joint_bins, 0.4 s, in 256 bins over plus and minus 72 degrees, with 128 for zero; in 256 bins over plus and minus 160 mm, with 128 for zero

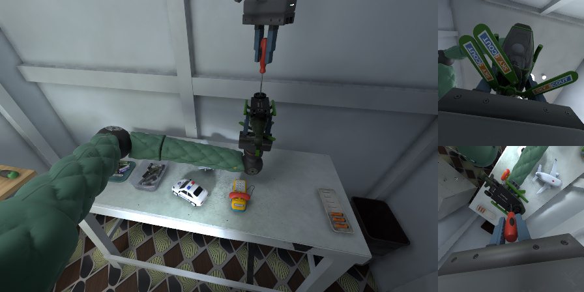R joints 131 28 -105 103 124 -90 105, 668 -18 566, 0 -5 -100, 58 81 -4, 22. L joints 73 26 -99 106 -110 -102 96, 651 -29 398, 0 1 100, -1 100 -1, 57. Torso joints 664. Base. Head 9 39. Camera 149 14 684, 76 13 -64, 16 -99 0

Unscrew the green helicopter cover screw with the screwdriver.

131 127 124 128 130 131 164 1 128 128 128 128 128 128 128 109 128 128 128 128 128 128
